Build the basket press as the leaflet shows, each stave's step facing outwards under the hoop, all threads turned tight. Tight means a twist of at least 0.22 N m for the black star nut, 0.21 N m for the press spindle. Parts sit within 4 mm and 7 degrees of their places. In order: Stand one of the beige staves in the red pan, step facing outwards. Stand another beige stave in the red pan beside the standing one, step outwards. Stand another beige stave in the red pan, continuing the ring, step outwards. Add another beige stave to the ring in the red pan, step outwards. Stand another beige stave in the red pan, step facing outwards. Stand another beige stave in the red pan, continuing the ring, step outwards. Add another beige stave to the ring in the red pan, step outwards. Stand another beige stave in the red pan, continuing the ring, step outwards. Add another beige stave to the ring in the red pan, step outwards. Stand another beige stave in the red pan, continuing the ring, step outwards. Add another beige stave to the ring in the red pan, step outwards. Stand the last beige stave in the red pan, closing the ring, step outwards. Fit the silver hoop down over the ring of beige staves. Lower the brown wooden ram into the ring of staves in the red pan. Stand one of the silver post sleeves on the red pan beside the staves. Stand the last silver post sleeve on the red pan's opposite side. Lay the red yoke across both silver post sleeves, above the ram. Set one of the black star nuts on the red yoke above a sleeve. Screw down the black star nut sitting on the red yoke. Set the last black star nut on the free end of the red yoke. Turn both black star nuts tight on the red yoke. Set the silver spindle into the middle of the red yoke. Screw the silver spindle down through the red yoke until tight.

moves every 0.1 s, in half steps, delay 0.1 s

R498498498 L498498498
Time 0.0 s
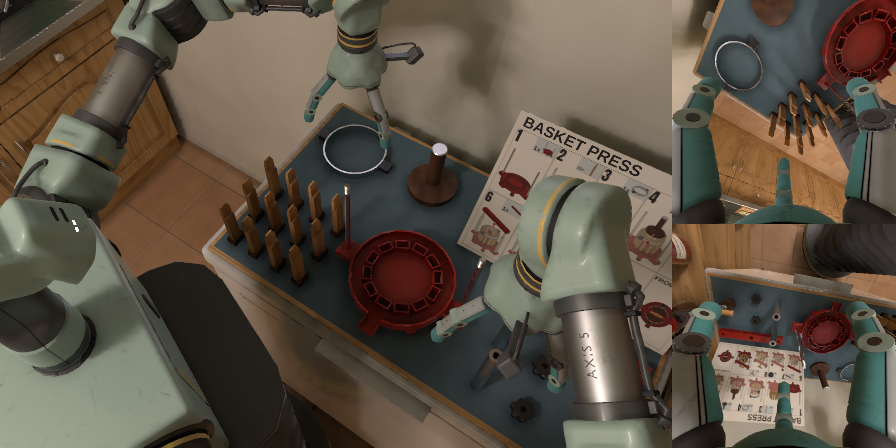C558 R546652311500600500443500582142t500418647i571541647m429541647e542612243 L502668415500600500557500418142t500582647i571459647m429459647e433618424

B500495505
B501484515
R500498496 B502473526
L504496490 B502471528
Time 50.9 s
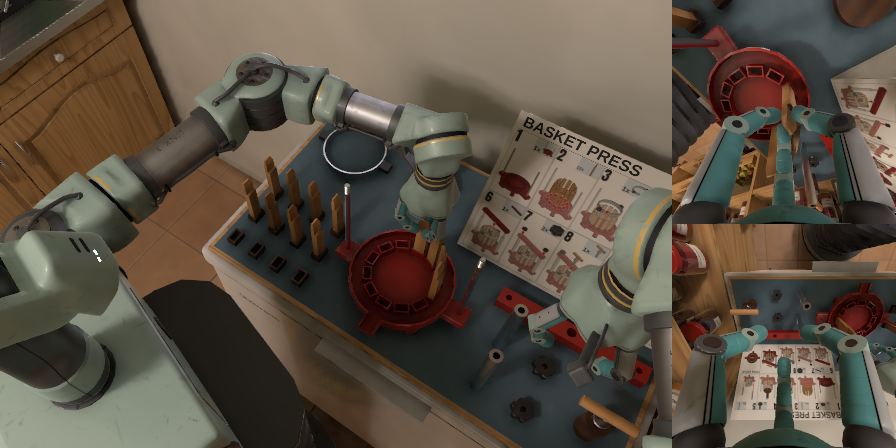C558 R566652307500600500457500590044t500470646i526515646m474515647e552613241 L531701376500600500557500582013t500519647i511494647m489494647e464640399

Lt500508500
Lt500505500
Lt500502500
hold
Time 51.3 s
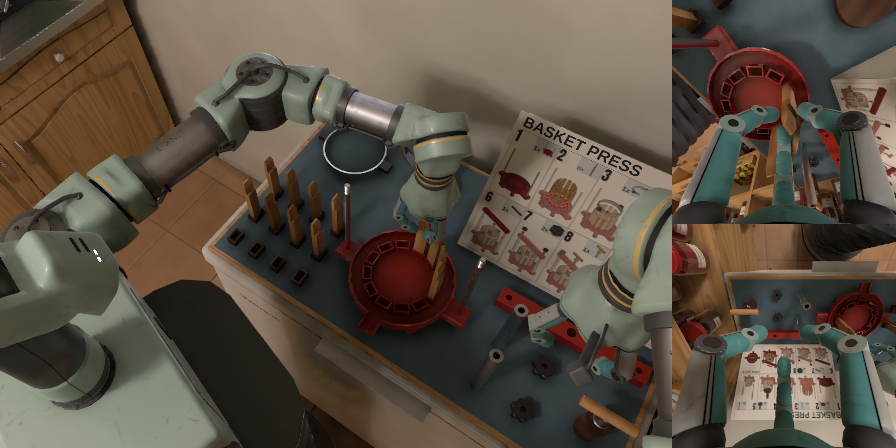C558 R566652307500600500457500590044t500470646i526515646m474515647e552613241 L531701376500600500557500582023t500527646i513492647m487492647e464640399

hold
L496484500
L496470500
L490444506500492500500
L479424515500482500500
L453414540500456500500
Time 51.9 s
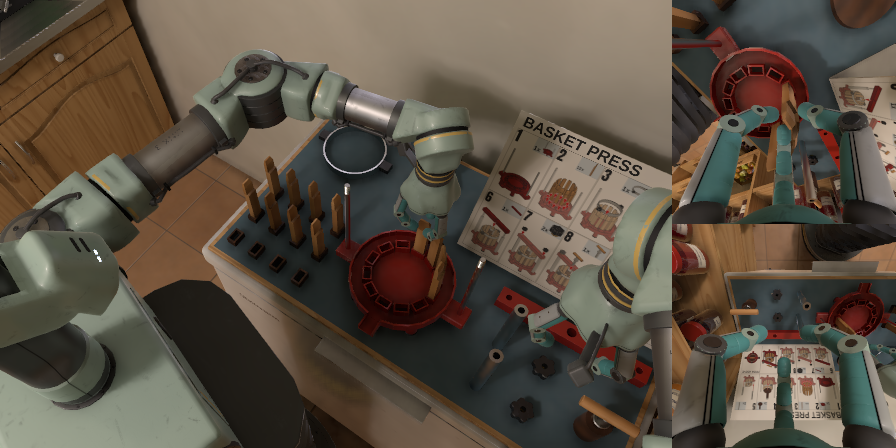C558 R566652307500600500457500590044t500470646i526515646m474515647e552613241 L531696377500600500555500583023t500527646i513492647m487492647e463636400

L428412565500430500500
L403420590500408500500
L386432600500398500500e395482572
L373452595500396500500
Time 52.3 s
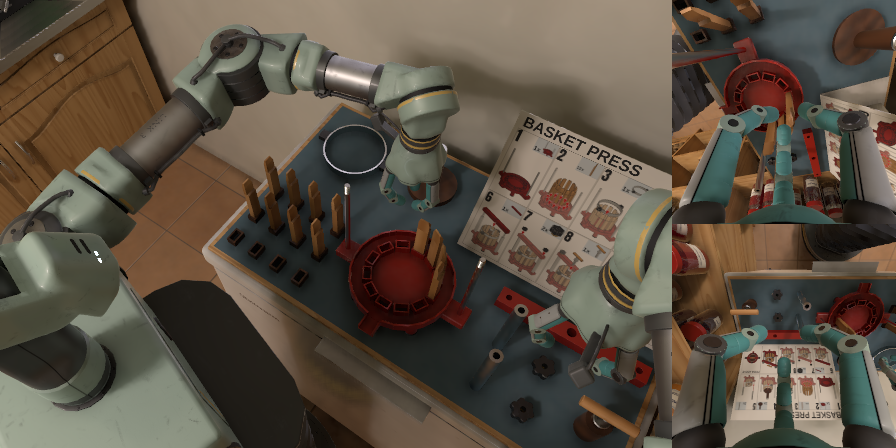C558 R566652307500600500457500590044t500470646i526515646m474515647e552613241 L523685385500600500529500596023t500527646i513492647m487492647e455630406

L369474577500396500500
L369510539500400500500
L378542501500400502500
L390574458500398502500
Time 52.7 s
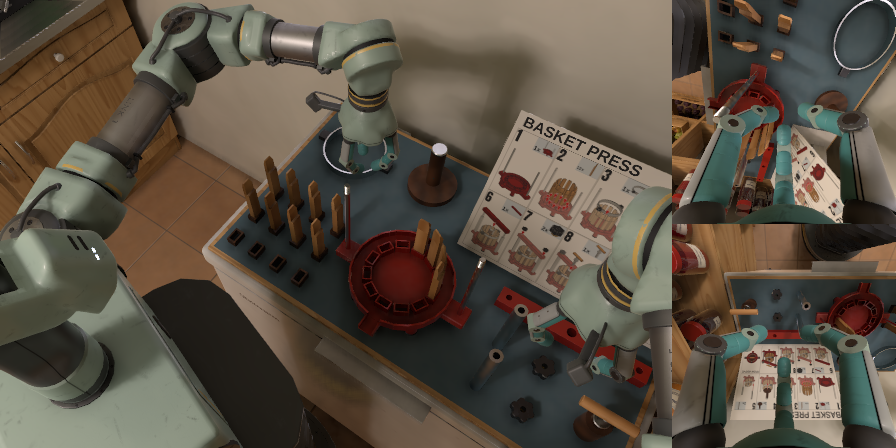C558 R566652308500600500457500590044t500470646i526515646m474515647e552613241 L504679398501600500475500597023t500527646i513492647m487492647e436631417

L405594433500398502500
L421598425500412500500
L437592430500430500500
L456572450498456500500
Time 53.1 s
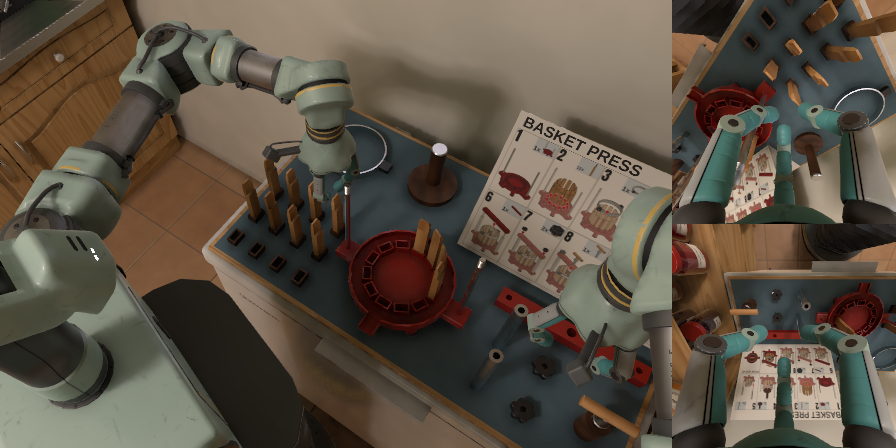C558 R566652307500600500457500590044t500470646i526515646m474515647e552613241 L488692390500600501430500571023t500527646i513492647m487492647e427644422

L473554469498476500500
L485532487
L494516494
hold
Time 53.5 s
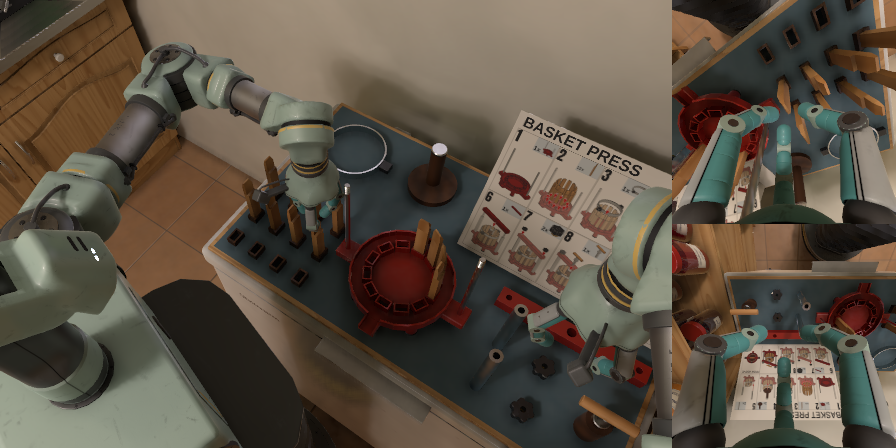C558 R566652307500600500457500590044t500470646i526515646m474515647e552613241 L483702384500600500418500557023t500527646i513492647m487492647e425654422

hold
hold
L498498498
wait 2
L500498498
hold
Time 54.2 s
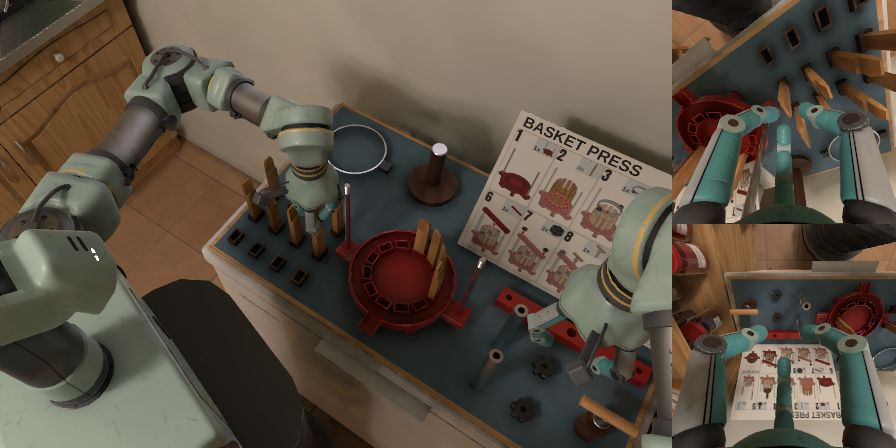C558 R566652307500600500457500590044t500470646i526515646m474515647e552613241 L483703384500600500417500556023t500527646i513492647m487492647e425654422

hold
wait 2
L500506498500498500500
L502514498
L502530498
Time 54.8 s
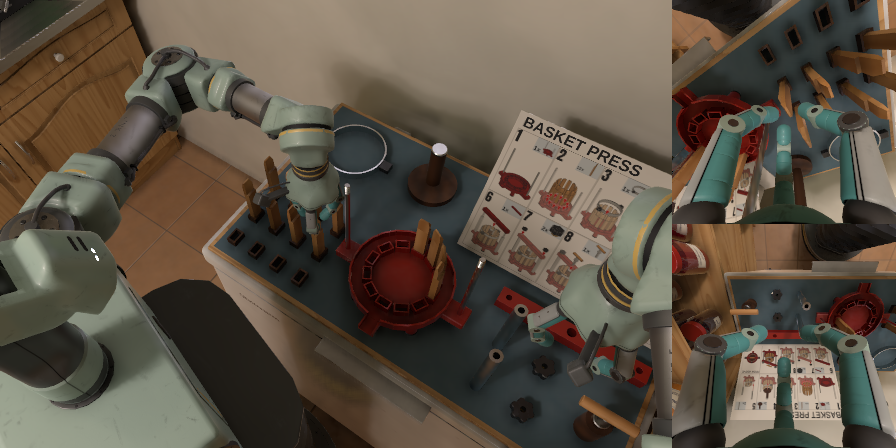C558 R566652307500600500457500590044t500470646i526515646m474515647e552613241 L483704384500600500417500556023t500527646i513492647m487492647e425654422

L500542500500498500500
L500542500
L498536500
hold
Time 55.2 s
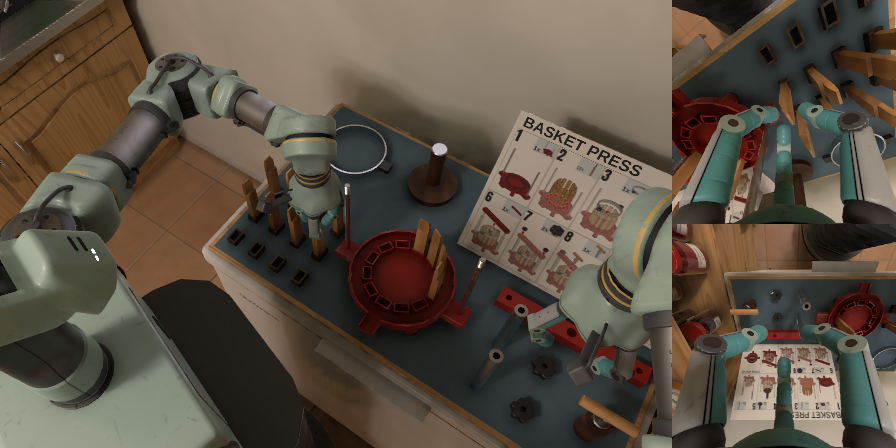C558 R566652307500600500457500590044t500470646i526515646m474515647e552613241 L484709384500600500417500555023t500527646i513492647m487492647e426658422

L498510498
hold
L498500498
hold
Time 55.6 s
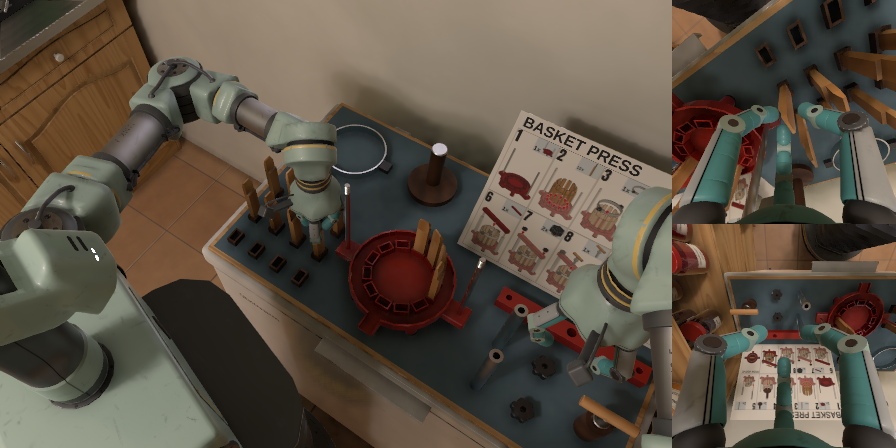C558 R566652307500600500457500590044t500470646i526515646m474515647e552613241 L484712384500600500417500555023t500527646i513492647m487492647e425660422

hold
Lt500495501i496503500m504502500
Lt500492500
Lt500491499i496502500m504502500
Lt500490498i496502500m504503500
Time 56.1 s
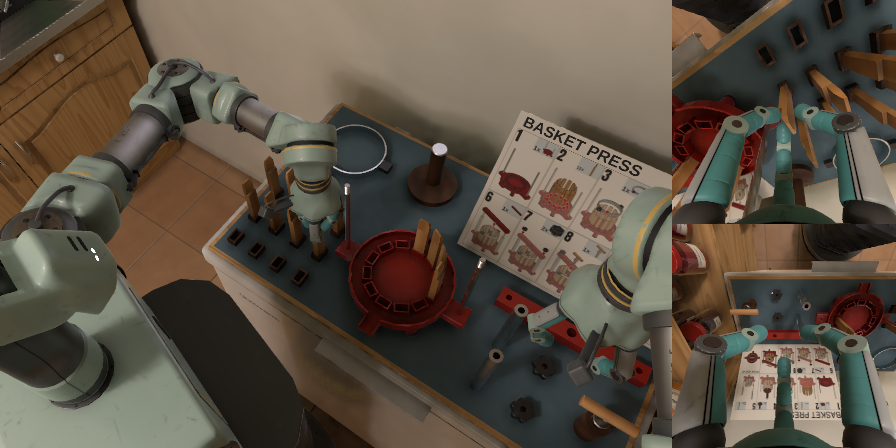C558 R566652307500600500457500590044t500470646i526515646m474515647e552613241 L484712384500600500417500555014t500521647i510494647m490494647e425660422

Lt500490498
Lt500490497i498501499
Lt500490497i497502498m503502498
Lt500490497i496505497m504504497
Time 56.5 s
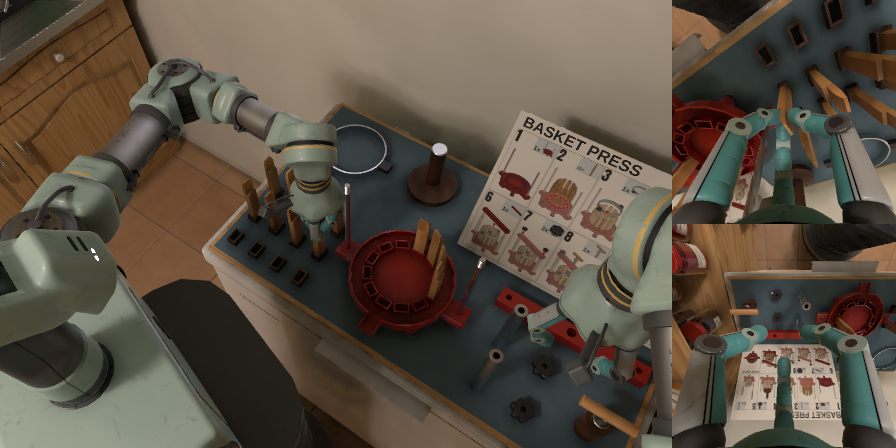C558 R566652307500600500457500590044t500470646i526515646m474515647e552613241 L484712384500600500417500555007t500513646i508494647m492494648e425660422

Lt500490497i496507497m505507496
Lt500489496i495510496m505510496
Li495511495m505512495
Li495512495
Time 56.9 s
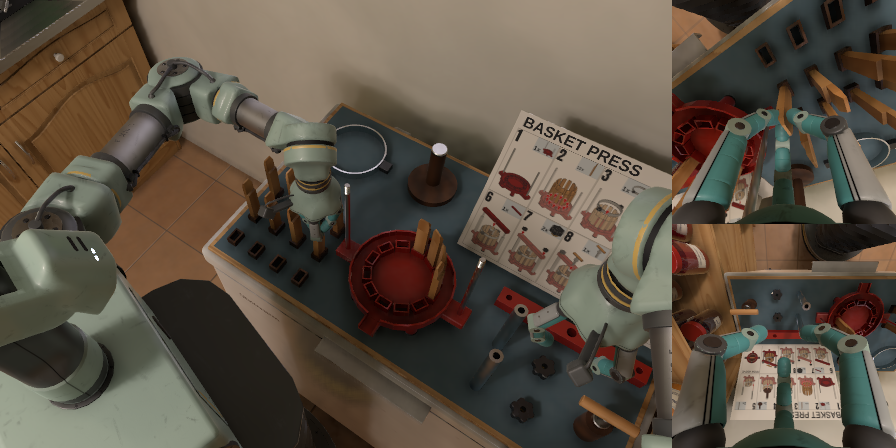C558 R566652307500600500457500590044t500470646i526515646m474515647e552613241 L484712384500600500417500555005t500512647i508494647m492494647e425660422

hold
hold
L498484498
L498464498
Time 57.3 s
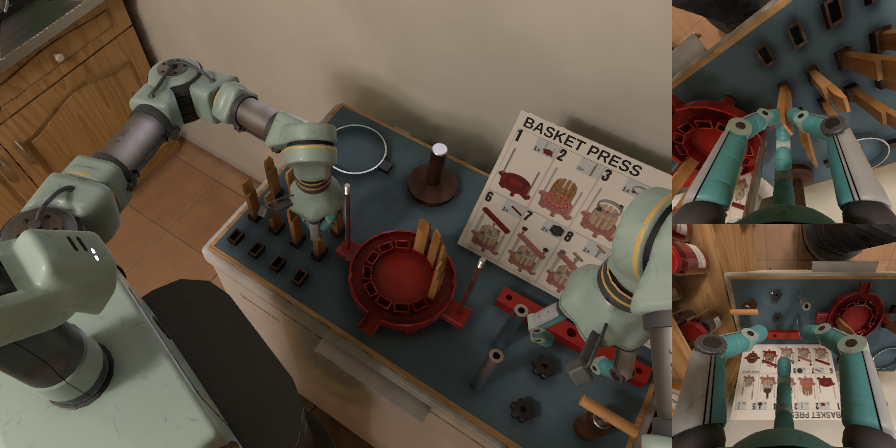C558 R566652307500600500457500590044t500470646i526515646m474515647e552613241 L484712384500600500417500555005t500512647i508495647m492495647e425660422

L498426498500502498500
L498392498500508500500
L498356494500516500500
L500334490500524500500
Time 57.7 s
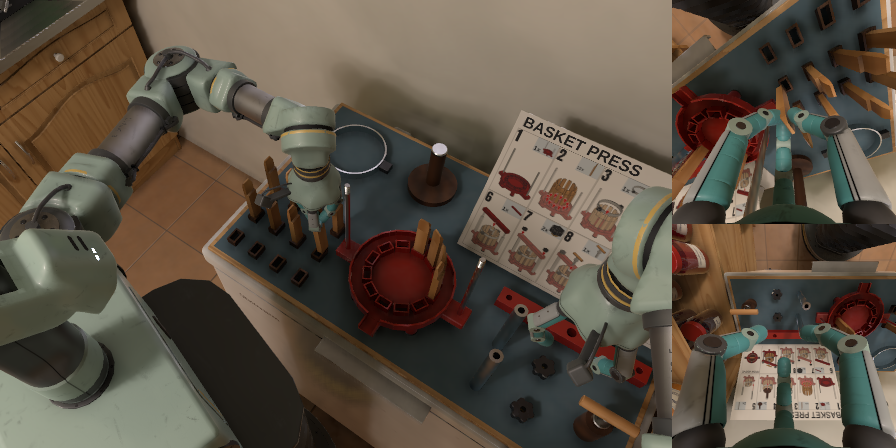C558 R566652308500600500457500590044t500470646i526515646m474515647e552613241 L484698384500600500418500558005t500513648i507495647m493495647e427651422

L501330480500528500500
L503342468500528500500
L508384450500526500500
L522430433500522500500
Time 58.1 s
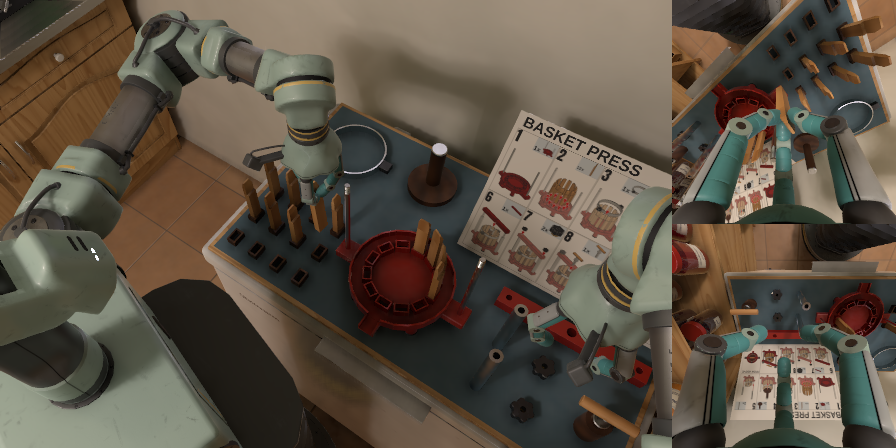C558 R566652307500600500457500590044t500470646i526515646m474515647e552613241 L485674380500600500427500569005t500513648i507495647m493495647e430634420

L551478418500524500500
L587512409500526500500
L621534409500530500500
L641548415500532500500
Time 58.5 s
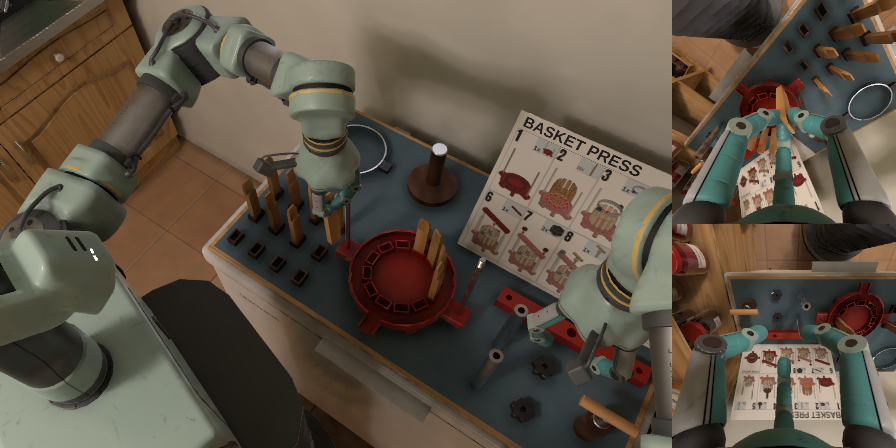C558 R565652307500600500457500590044t500470646i526515646m474515647e552613241 L493672369500600500436500577005t500513648i507495647m493495647e440631415

L653554420500532500500
L653560428500532498500
L640570439500528498500
L616578450502522496500
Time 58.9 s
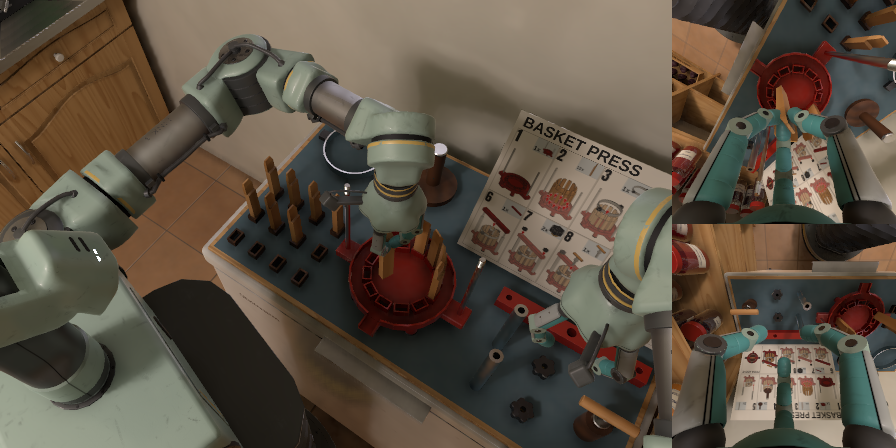C558 R566653307500600500457500590044t500470646i526515646m474515647e552613241 L517681356499600500450500587005t500513648i507495647m493495647e461633401

L577574469
L541562484
L514540495500502498500
hold
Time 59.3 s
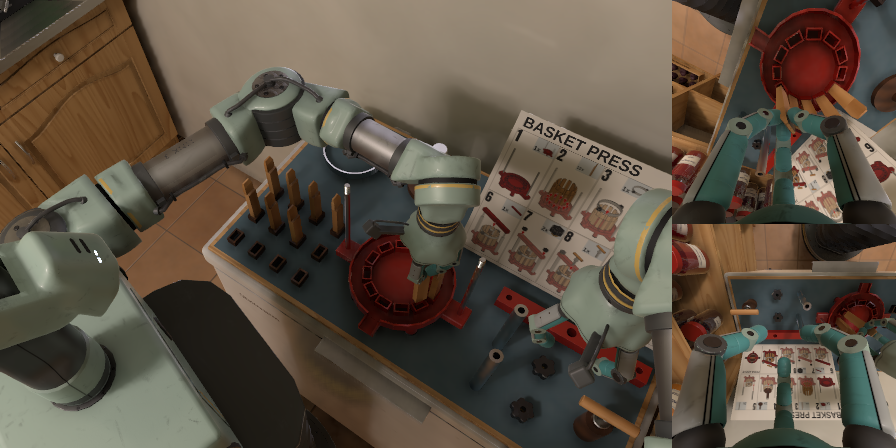C558 R566652307500600500457500590044t500470646i526515646m474515647e552613241 L530693351500600500457499590005t500513648i507495647m493495647e472640391

hold
hold
hold
hold
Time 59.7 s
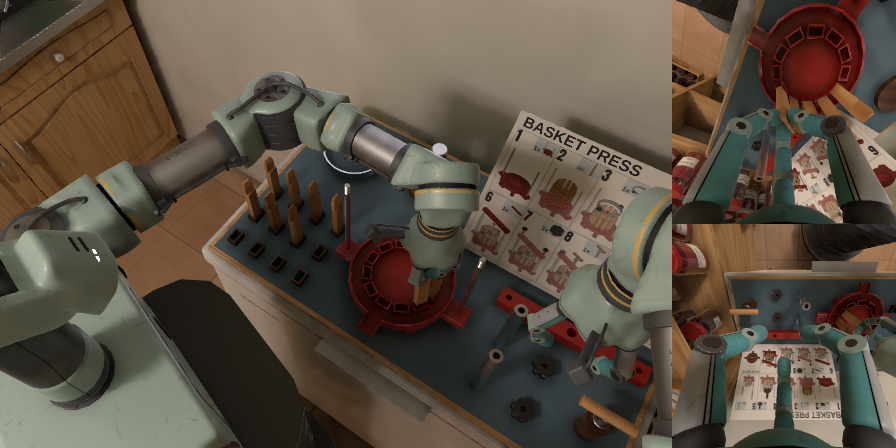C558 R566652307500600500457500590044t500470646i526515646m474515647e552613241 L530694351500600500457500590005t500513648i507495647m493495647e472641391

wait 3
L496496502
hold
hold
L496500500
L498504496504500500500
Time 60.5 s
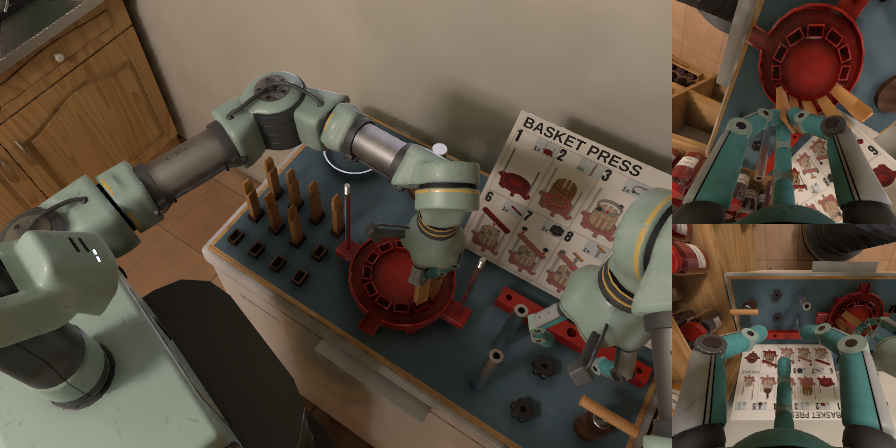C558 R566652307500600500457500590044t500470646i526515646m474515647e552613241 L530694351500600500457500590005t500513648i507495647m493495647e472641391

L500508494506500502500
L500510492
L500510494504500502500
L498510496
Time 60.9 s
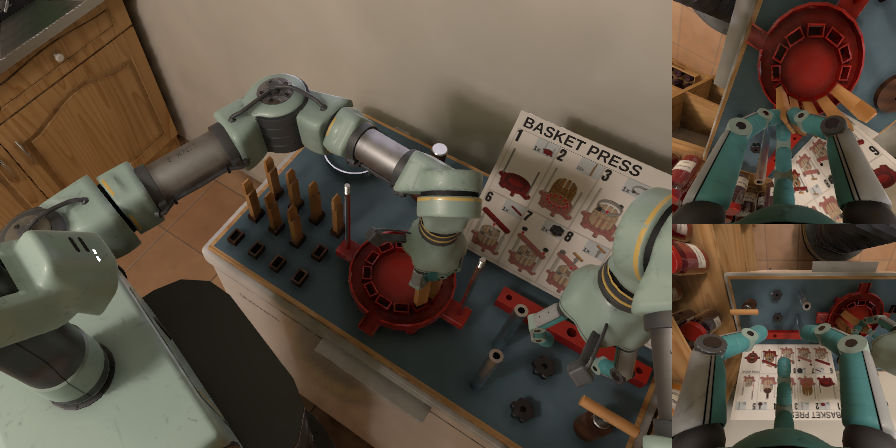C558 R566652307500600500457500590044t500470646i526515646m474515647e552613241 L530696350499600503457497590005t500513648i507495647m493495647e473641389

L498512498
L498512498
L498514496498500498500
L498512496496500498500
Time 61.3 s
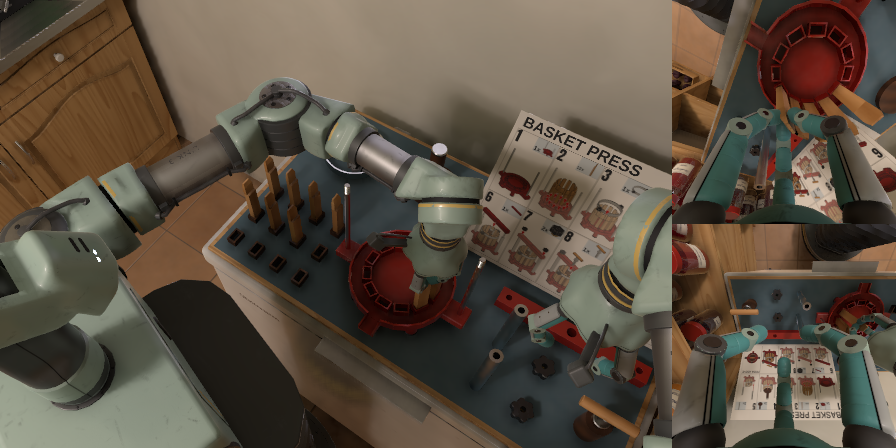C558 R566652307500600500457500590044t500470646i526515646m474515647e552613241 L530698350499600503457496590005t500513648i507495647m493495647e473642389

L498512496494500498500
L498512496
L498510496496500498500
L498506498
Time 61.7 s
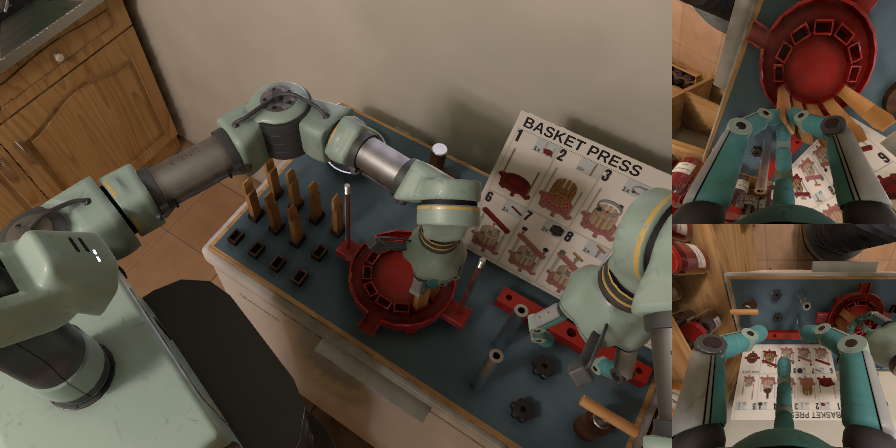C558 R566652307500600500457500590044t500470646i526515646m474515647e552613241 L531700349499600501457499590005t500513648i507495647m493495647e473645389

hold
hold
hold
Lt500503499i504498500m496498500
Lt500505499
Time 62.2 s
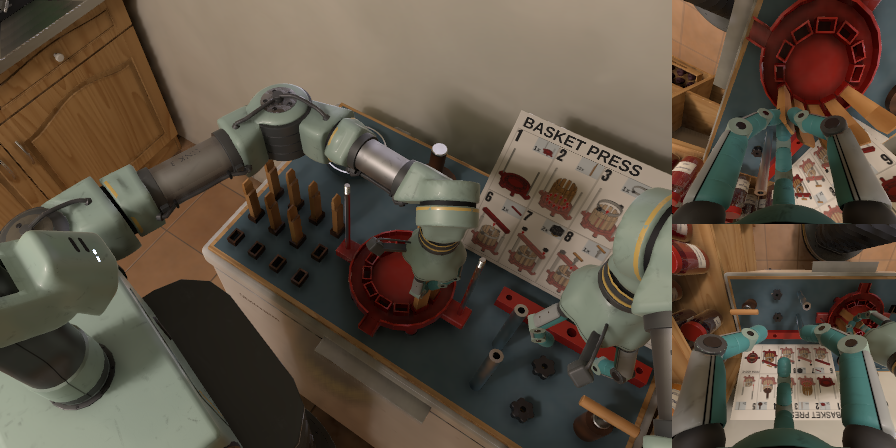C558 R566652307500600500457500590044t500470646i526515646m474515647e552613241 L531701349500600500457500590006t500514648i508495647m492495647e473646389

Lt500505499i504498500m496498500
Lt500505499i504498500m496498500
Lt500506499
Lt500508500
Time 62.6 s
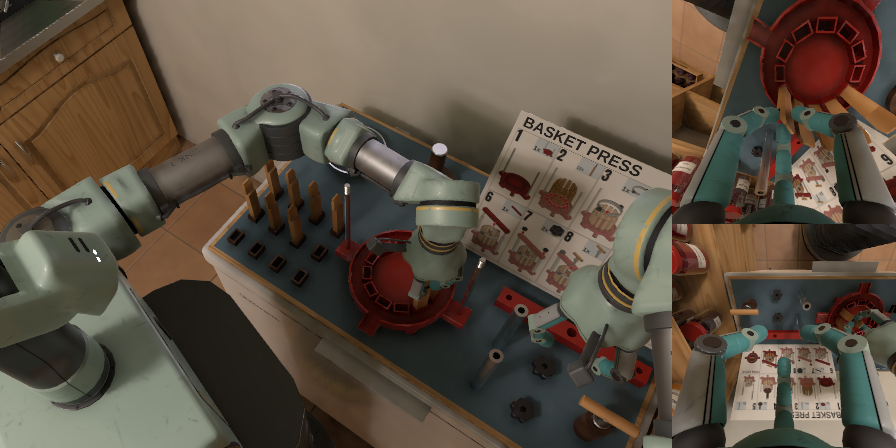C558 R566652307500600500457500590044t500470646i526515646m474515647e552613241 L531701349500600500457500590016t500520646i512493647m488493647e473646389

Lm499500500
hold
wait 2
L496484500
L494468500
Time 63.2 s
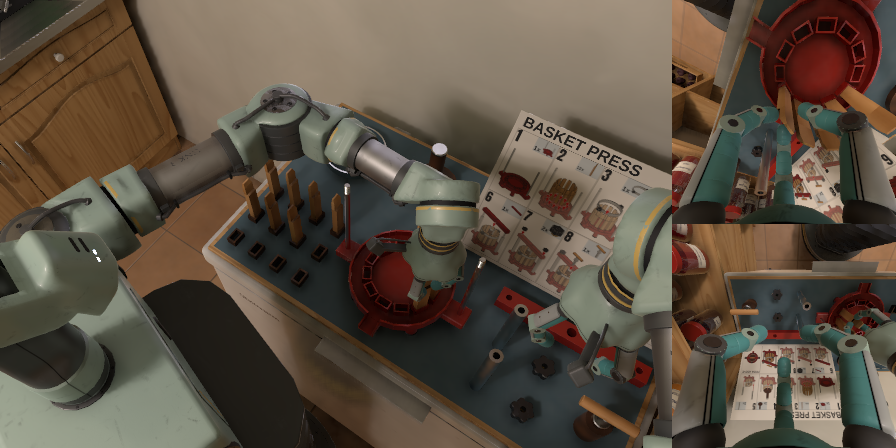C558 R566652307500600500457500590044t500470646i526515646m474515647e552613241 L531701349500600500457500590022t500527647i513492647m487492647e473646389

L490442502
L478424505500496500500
L444426514500490500500e469466533
L407446524500482500500
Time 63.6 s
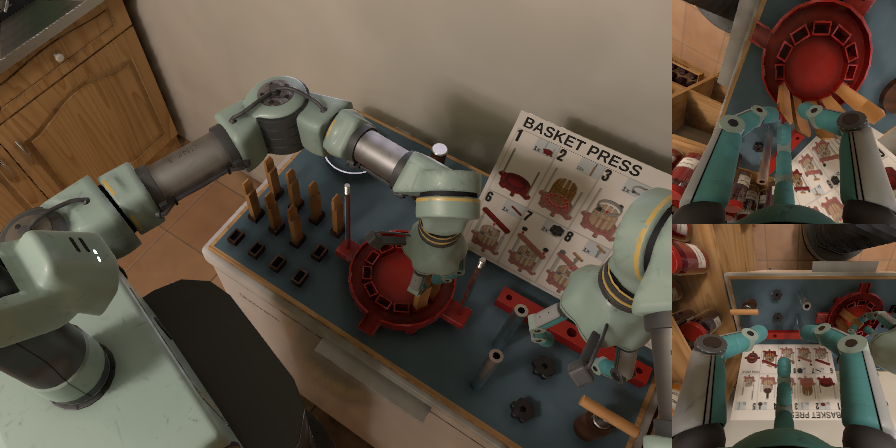C558 R566652307500600500457500590044t500470646i526515646m474515647e552613241 L530694349500600500456500590022t500527647i513492647m487492647e472641390

L371478533500474500500
L347504542500468500500
L336524546500466500500
L332536554500466500500
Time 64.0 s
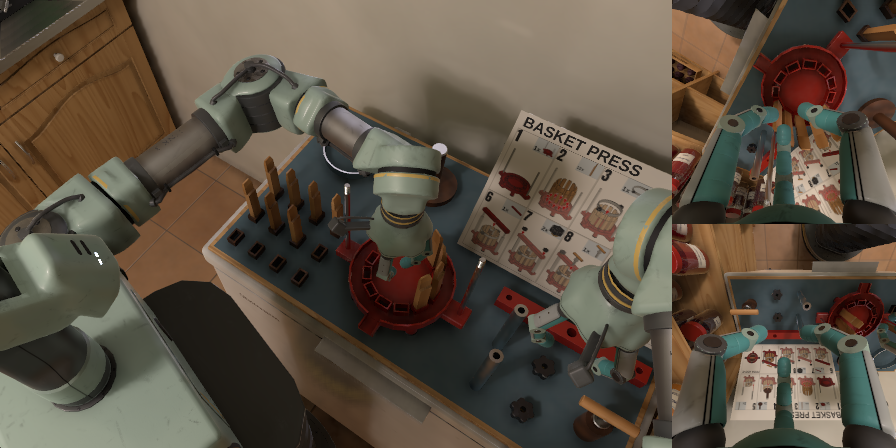C558 R566652307500600500457500590044t500470646i526515646m474515647e552613241 L514689354501600500446500584022t500527647i513492647m487492647e463641401

L338542566500464502500
L347544582498464502500
L366542605498464502500
L387536626500466502500
